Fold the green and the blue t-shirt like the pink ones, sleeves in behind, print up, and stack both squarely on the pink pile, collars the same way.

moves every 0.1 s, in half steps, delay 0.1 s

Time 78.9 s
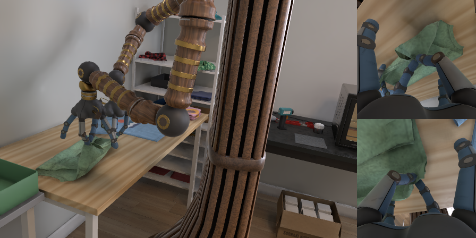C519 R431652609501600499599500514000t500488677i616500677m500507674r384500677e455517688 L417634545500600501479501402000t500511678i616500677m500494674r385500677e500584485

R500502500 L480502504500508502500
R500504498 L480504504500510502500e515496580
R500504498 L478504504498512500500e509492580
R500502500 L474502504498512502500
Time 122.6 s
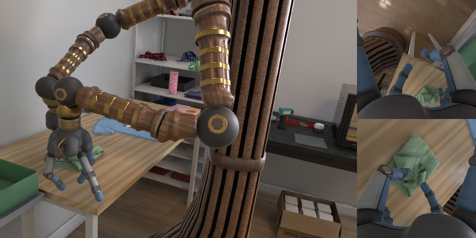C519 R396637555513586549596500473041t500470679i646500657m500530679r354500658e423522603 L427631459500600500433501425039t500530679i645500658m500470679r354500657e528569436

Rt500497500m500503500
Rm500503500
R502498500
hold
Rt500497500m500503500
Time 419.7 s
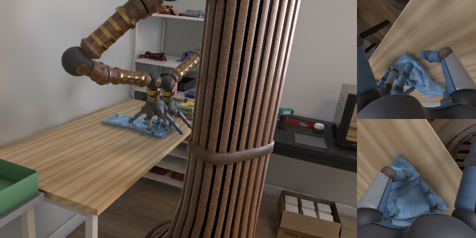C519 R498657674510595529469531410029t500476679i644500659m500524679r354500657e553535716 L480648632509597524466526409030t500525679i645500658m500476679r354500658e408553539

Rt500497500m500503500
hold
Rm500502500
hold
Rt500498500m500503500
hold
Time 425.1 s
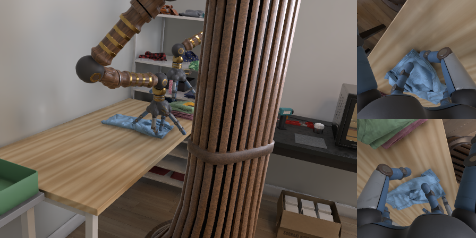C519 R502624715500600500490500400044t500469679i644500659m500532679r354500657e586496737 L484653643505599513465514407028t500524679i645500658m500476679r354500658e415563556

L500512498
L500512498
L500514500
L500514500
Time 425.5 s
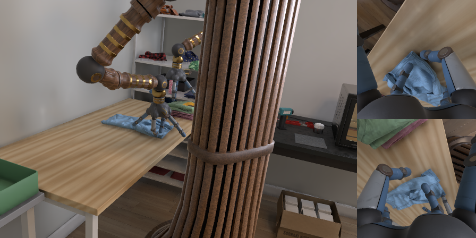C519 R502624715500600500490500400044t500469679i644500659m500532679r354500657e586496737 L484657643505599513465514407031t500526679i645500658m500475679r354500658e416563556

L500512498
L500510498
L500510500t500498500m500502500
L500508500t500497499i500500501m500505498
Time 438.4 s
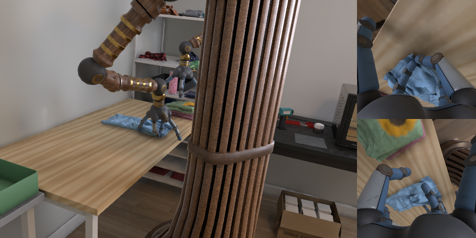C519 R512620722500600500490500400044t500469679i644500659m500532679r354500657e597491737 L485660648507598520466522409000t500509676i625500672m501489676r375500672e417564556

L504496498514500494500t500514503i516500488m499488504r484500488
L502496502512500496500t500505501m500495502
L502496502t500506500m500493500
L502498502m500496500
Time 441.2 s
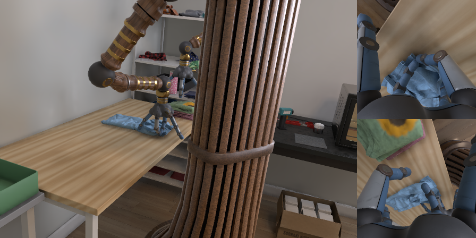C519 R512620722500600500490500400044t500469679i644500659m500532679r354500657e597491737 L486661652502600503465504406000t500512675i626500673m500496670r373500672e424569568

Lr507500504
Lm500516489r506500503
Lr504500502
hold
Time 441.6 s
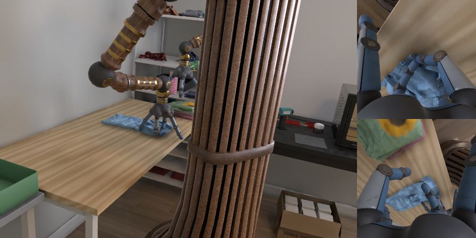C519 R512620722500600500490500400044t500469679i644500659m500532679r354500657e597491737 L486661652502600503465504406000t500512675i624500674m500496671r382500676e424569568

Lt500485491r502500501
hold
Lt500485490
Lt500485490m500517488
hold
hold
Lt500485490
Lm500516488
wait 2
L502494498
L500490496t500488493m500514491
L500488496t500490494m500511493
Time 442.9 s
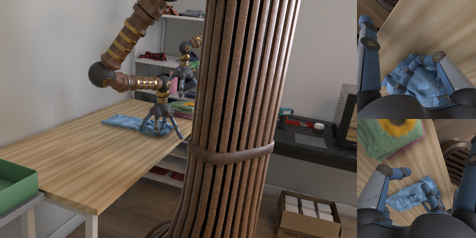C519 R512620722500600500490500400044t500469679i644500659m500532679r354500657e597491737 L486660652502600503465504406000t500510675i624500674m500497671r383500677e424569568

L500488496t500491494m500510494r501500500
L500488498t500492495m500508495
L500488498t500493496i506500496m500507496
L500488498502500500500t500498498m500500499r492500496
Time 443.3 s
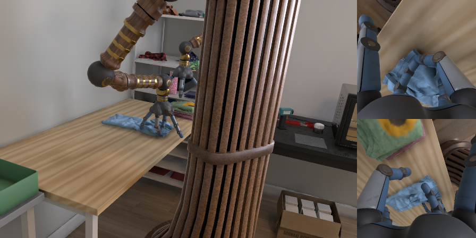C519 R512620722500600500490500400044t500469679i644500659m500532679r354500657e597491737 L486658652502600503465504406000t500510675i624500674m500497671r384500677e423569568

L500490496504500500500t500508501i512500491m500487504r481500489
L500488496506500498500t500515503i519500485m500478507r477500486
L498486496506500498500t500515503i518500486m500479507r480500487
L498484496506500498500r486500490
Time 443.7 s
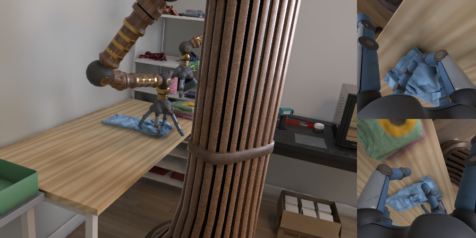C519 R512620722500600500490500400044t500469679i644500659m500532679r354500657e597491737 L487656652502600506465506407010t500517676i630500670m500487675r369500669e421568567

L500484496506500496500i508500493r492500493
L500484494506500496500i507500494
L498484494506500498500r498500498
L498486496506500498500r497500497
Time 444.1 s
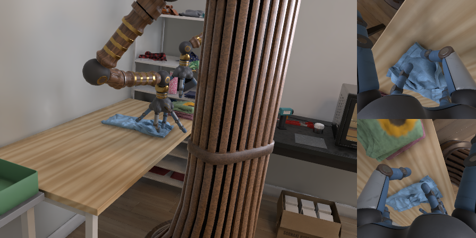C519 R512620722500600500490500400044t500469679i644500659m500532679r354500657e597491737 L486653651504599510465511407033t500527678i640500663m500474679r356500660e419566563

L500486496506500498500i504500496r497500497
L500488496506500498500r495500496
L500488496506500498500
Li504500496r495500496
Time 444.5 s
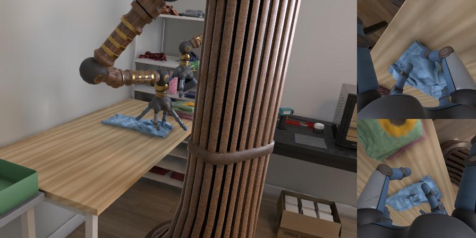C519 R512620722500600500490500400044t500469679i644500659m500532679r354500657e597491737 L486650651505599515466516407034t500527678i644500659m500474679r359500662e417565560

Lr496500496
Lr498500498
hold
Lt500501500m500499500
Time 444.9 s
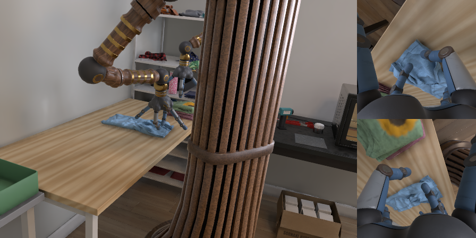C519 R512620722500600500490500400044t500469679i644500659m500532679r354500657e597491737 L486648651506598517466518408034t500527678i643500660m500474679r354500657e416564559

L496502496
L490504492502500498500
L486506490504500498500
L486508490504500498500
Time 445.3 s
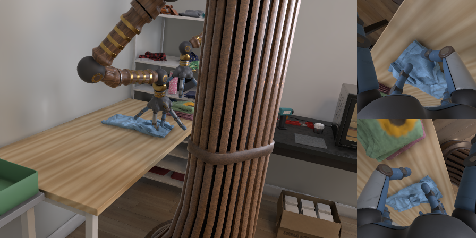C519 R512620722500600500490500400044t500469679i644500659m500532679r354500657e597491737 L484649650507598517466519408035t500528678i643500660m500473679r354500657e415563558

L486508490506500498500
L484508490
L484510490504502498500
L486512492506500498500
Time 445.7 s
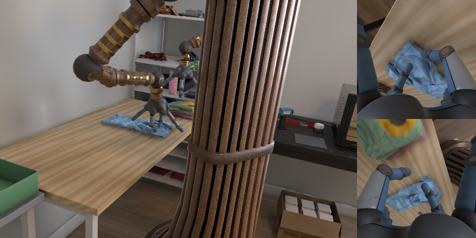C519 R512620722500600500490500400044t500469679i644500659m500532679r354500657e597491737 L481651648508598521466522409035t500528678i643500660m500473679r354500657e413561554

L486512492506500498500
L488512494506500498500
L490512496504500498500
L492514496504500498500
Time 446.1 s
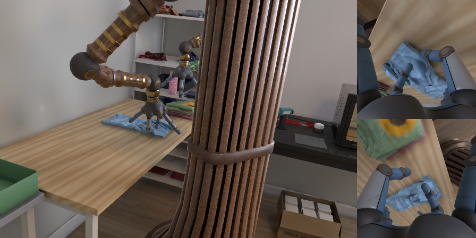C519 R512620722500600500490500400044t500469679i644500659m500532679r354500657e597491737 L478654647509596525466527410035t500528678i643500660m500473679r354500657e411559550

L494514496506500498500
L494512498
L494512498504500500500
L496510500504500498500
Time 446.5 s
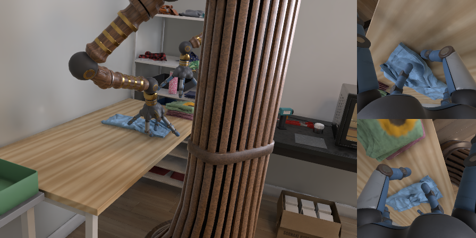C519 R512620722500600500490500400044t500469679i644500659m500532679r354500657e597491737 L477657647510595528466530411035t500528678i643500660m500473679r354500657e411558548

L500506502
L504502504
L506500506
L504500508
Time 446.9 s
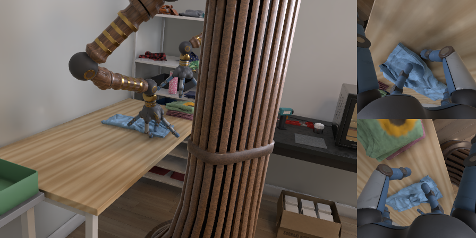C519 R512620722500600500490500400044t500469679i644500659m500532679r354500657e597491737 L477659648511595529467531411035t500528678i643500660m500473679r354500657e411559547

L504500508
L506500508
L506500510
L506498510
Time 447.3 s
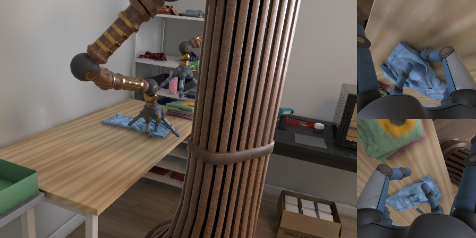C519 R512620722500600500490500400044t500469679i644500659m500532679r354500657e597491737 L478659650511595529467531411035t500528678i643500660m500473679r354500657e412560549

L506498510
L506498510
L506498510
L506496508
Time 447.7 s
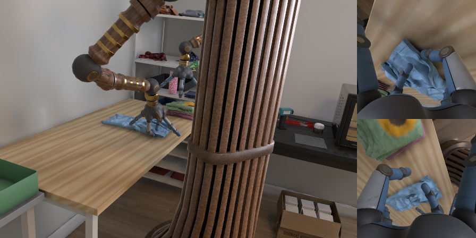C519 R512620722500600500490500400044t500469679i644500659m500532679r354500657e597491737 L479659653511595529467531411035t500528678i643500660m500473679r354500657e413561551

L506494508e510508506
L508492508
L508492508
L506492506
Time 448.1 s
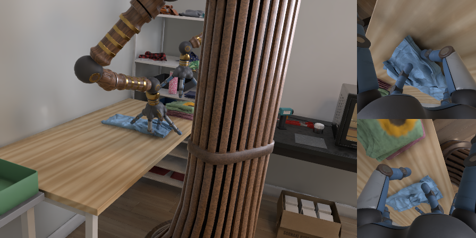C519 R512620722500600500490500400044t500469679i644500659m500532679r354500657e597491737 L480658655511595529467531411035t500528678i643500660m500473679r354500657e415562552

L504494504
L504494504
L504494504
L502494504
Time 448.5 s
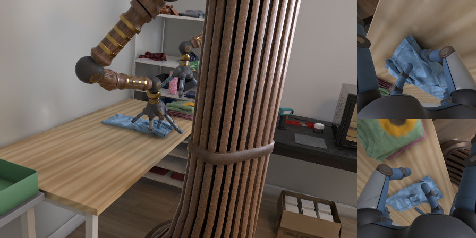C519 R512620722500600500490500400044t500469679i644500659m500532679r354500657e597491737 L481657657511595529467531411035t500528678i643500660m500473679r354500657e415563554

L502496502
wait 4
L500498498
hold
hold
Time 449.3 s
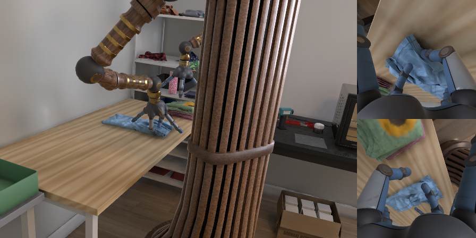C519 R512620722500600500490500400044t500469679i644500659m500532679r354500657e597491737 L481656657511595529467531411035t500528678i643500660m500473679r354500657e415563554

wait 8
L504504500494500504500
L506508502486500506500i503500497
L508510504482500506500t500499500i504500496
L508508504482500508500i503500497m500501500
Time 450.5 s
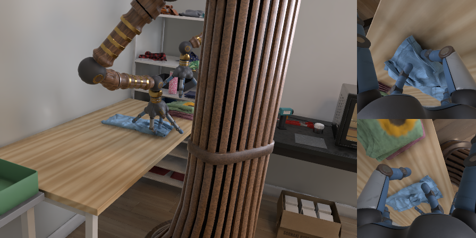C519 R512620722500600500490500400044t500469679i644500659m500532679r354500657e597491737 L482657658509597522466524409035t500528678i643500660m500473679r354500657e417564558

L506508502486500508500t500498499i503500498m500504498r501500501
L504506500488500506500t500499501i503500497m500502500r501500500
L502504498490500504500t500499500m500503499r501500501
L502502496t500494497i498500502m500510495r505500504
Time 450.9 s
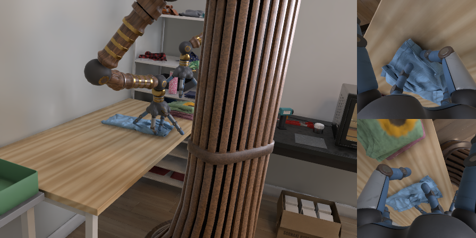C519 R512620722500600500490500400044t500469679i644500659m500532679r354500657e597491737 L483659658504599511465512407031t500526678i644500659m500475678r355500658e420567566

Lt500497500i501500499m500503500r499500499
L500500496500500500500t500497499i499500501m500504499r501500501
L500500496t500493497i497500502m500509495r504500503
L500498496t500499501i503500497m500500502r498500499
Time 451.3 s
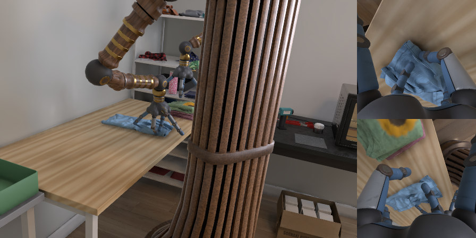C519 R512620722500600500490500400044t500469679i644500659m500532679r354500657e597491737 L483660658504599510465511407022t500522677i643500661m500480677r356500659e421567567

L500498496t500500502m500499503
L500500494t500501503
L498500494t500498501m500502501
Lt500496500m500504500
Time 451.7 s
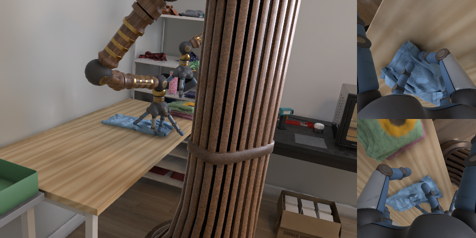C519 R512620722500600500490500400044t500469679i644500659m500532679r354500657e597491737 L483660657504599510465511407020t500520678i642500661m500480679r355500659e421567567

L500498496t500496500m500505500
L500500494t500496500m500505500
Lt500496500m500505500
Lt500498500i503500497m500503499
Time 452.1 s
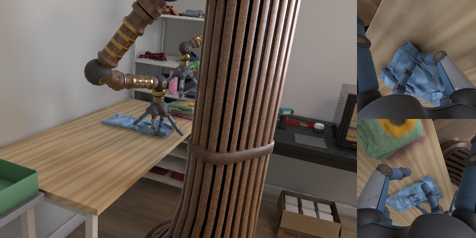C519 R512620722500600500490500400044t500469679i644500659m500532679r354500657e597491737 L482660656504599510465511407010t500515679i643500661m500485679r356500659e420567566

Lt500491495i501500499m500515491r501500501
Lt500483490i497500502m500525483r505500504
Lt500479486i494500505m500530478r509500507
Li493500505m500528480r509500507
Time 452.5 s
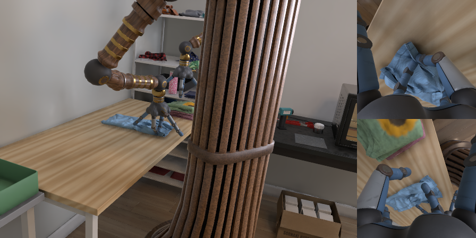C519 R512620722500600500490500400044t500469679i644500659m500532679r354500657e597491737 L482660656504599510465511407000t500511677i638500664m500491676r359500662e420567566

L500498498i495500504r508500506
Li495500503r508500506
Li494500504r508500505
Lr507500505
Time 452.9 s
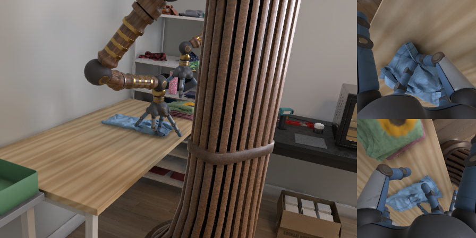C519 R512620722500600500490500400044t500469679i644500659m500532679r354500657e597491737 L482660656504599510465511407000t500511677i631500669m500492676r368500669e420567566

Li494500503r505500503
Lr505500503
Li496500502r501500500
Li495500503r501500500
Li494500503r502500501
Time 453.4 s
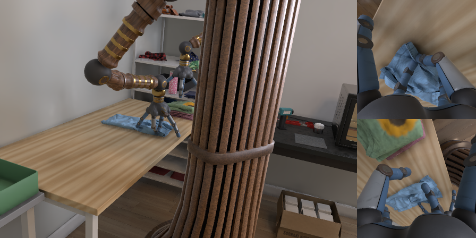C519 R512620722500600500490500400044t500469679i644500659m500532679r354500657e597491737 L482660656504599510465511407000t500511677i624500673m500492676r376500674e420567566

Li496500502r504500502
R504498500 L500494498498500500500i498500501r505500502
R510496504 L502488500496498502500i498500501
R512494506 L502486500r504500501
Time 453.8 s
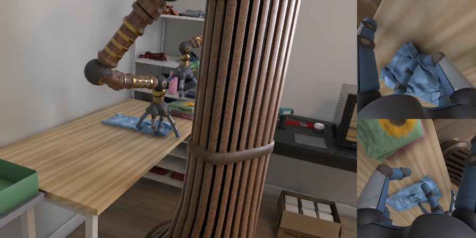C519 R512620722500600500490500400044t500469679i644500659m500532679r354500657e597491737 L482659656504599510465510407000t500511677i619500676m500492676r378500675e420567567

R514494508 L504486500496498500500r504500502
R514494508 L502486502496498502500
R516494508 L502484502496498502500i499500500
R516492510 L502484502496496502500
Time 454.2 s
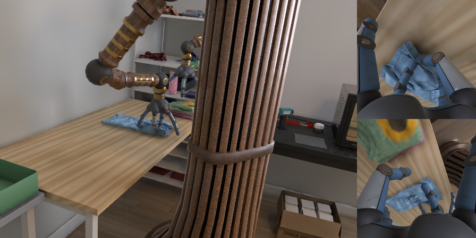C519 R515619724500600500490500400044t500469679i644500659m500532679r354500657e600489737 L483656657503600507466507406000t500511677i617500677m500492676r383500677e421567569

R516492510 L502484504494496502500i499500500r501500500
R516492510 L504484506494498502500i499500500
R518494512 L504484506494498502500
R518494512 L504484508494498502500
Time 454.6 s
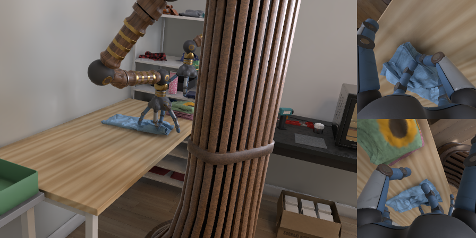C519 R518618726500600500490500400044t500469679i644500659m500532679r354500657e604488737 L483653658502600503468503405000t500511677i616500677m500492676r385500677e422568572

R516492510 L506484510496498502500
R516492510 L506486512496496502500
R516492510e506488500 L506488512494496502500
R516494508 L506488514494496502500
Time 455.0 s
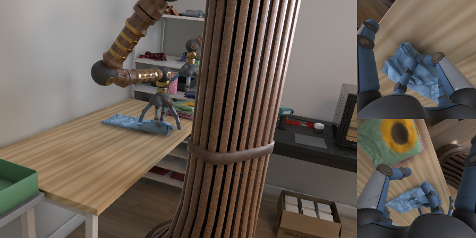C519 R522617730500600500490500400044t500469679i644500659m500532679r354500657e608486736 L484650660500600498471498404000t500511677i615500677m500492676r385500677e425569576

R514494508 L508490516494498502500
R512494508 L508492518494498502500
R512494508 L508494518496496502500
R512494508 L508496516496496502500
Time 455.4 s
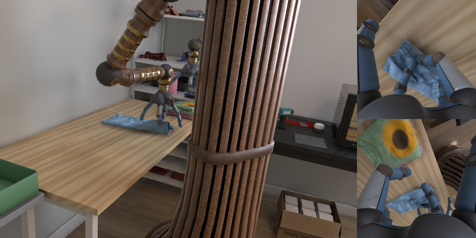C519 R526616732500600500490500400044t500469679i644500659m500532679r354500657e610484736 L486648664499600493473493404000t500511677i615500677m500492676r385500677e429571583

R510494504 L508498516496498502500
R504496500 L508498518494498502500
L508500518494496502500
R500498498 L508504516496496502500
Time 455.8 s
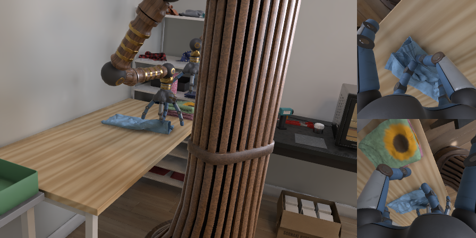C519 R528615734500600500490500400044t500469679i644500659m500532679r354500657e612483736 L488647668498599489475488404000t500511677i615500677m500492676r385500677e432571589

L508504514496498502500
L506504514496498500500
L506506514496498500500
L506508512496496502500
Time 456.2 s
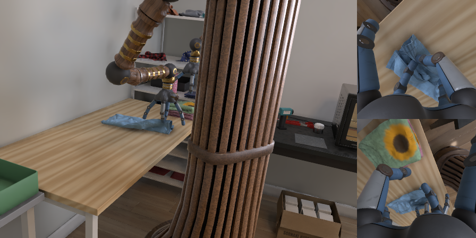C519 R528615734500600500490500400044t500469679i644500659m500532679r354500657e612483736 L489648672497599484478484404000t500511677i615500677m500492676r385500677e436571595

L504508510496496502500
L504508508496498502500
L504508506496498500500
L502508506498498500500
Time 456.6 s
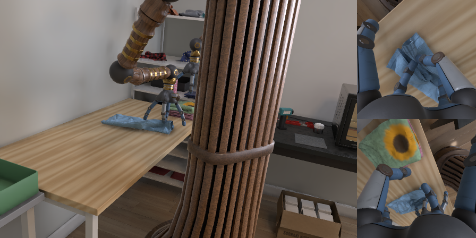C519 R528615734500600500490500400044t500469679i644500659m500532679r354500657e612483736 L490650675496598480480480404000t500511677i615500677m500492676r385500677e439571601

L500508506496498502500
L502508504
L502506504498498500500
hold
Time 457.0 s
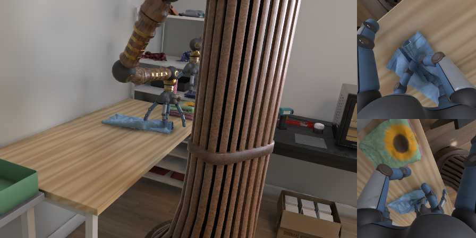C519 R528615734500600500490500400044t500469679i644500659m500532679r354500657e612483736 L491653677495597477482476405000t500511677i615500677m500492676r385500677e441570604

L500500498
hold
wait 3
R498498498
R496496496 L498500496
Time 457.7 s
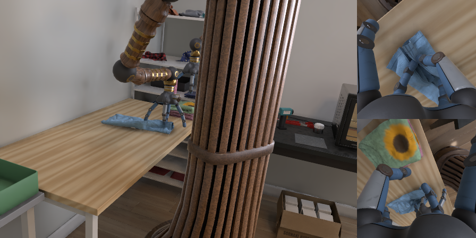C519 R528615734500600500490500400044t500469679i644500659m500532679r354500657e612483736 L491653677496597477482476405000t500511677i615500677m500492676r385500677e441570605

hold
R498498496
hold
hold
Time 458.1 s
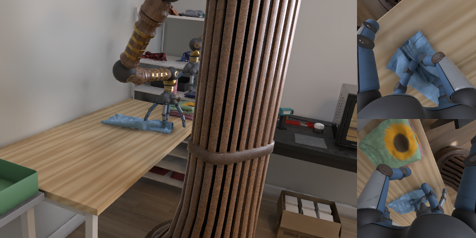C519 R527615734500600500490500400044t500469679i644500659m500532679r354500657e612483736 L491653677496597477482476405000t500511677i615500677m500492676r385500677e441570604

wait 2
L500500500502502502500
L502500502506504502500
L502502504508504502500
L502504504508504504500
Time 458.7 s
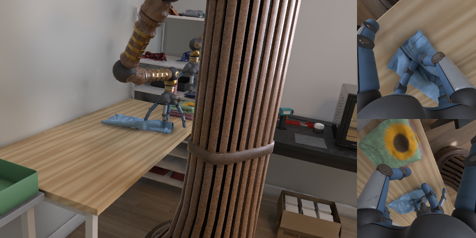C519 R527615734500600500490500400044t500469679i644500659m500532679r354500657e612483736 L491653678494598479481479404000t500511677i615500677m500492676r385500677e441570604

L504506502510504504500
L504506500510506502500
L502508498510506502500
L502508498510504504500
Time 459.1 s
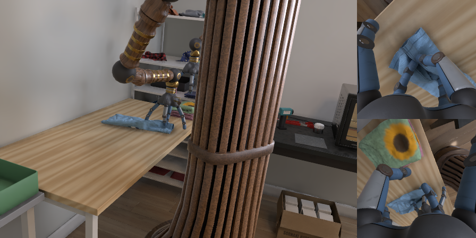C519 R527615734500600500490500400044t500469679i644500659m500532679r354500657e612483736 L492655679491599486477485404000t500511677i615500677m500492676r385500677e441571603

L502508496508504502500
L502506496506504502500
L506502496
L508500496502500500500
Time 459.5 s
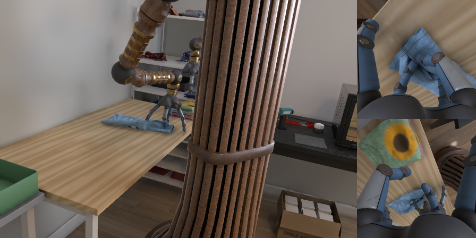C519 R527615734500600500490500400044t500469679i644500659m500532679r354500657e612483736 L493657679489599492475489404000t500511677i615500677m500492676r385500677e441571601

L510500494
L512498492
L514498490
L514498490
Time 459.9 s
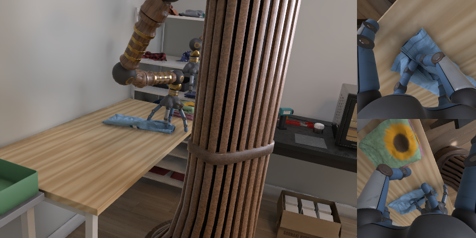C519 R527615734500600500490500400044t500469679i644500659m500532679r354500657e612483736 L495657678489599492475490404000t500511677i615500677m500492676r385500677e442572600

L514498492
L516500492
L516500490
L516498490
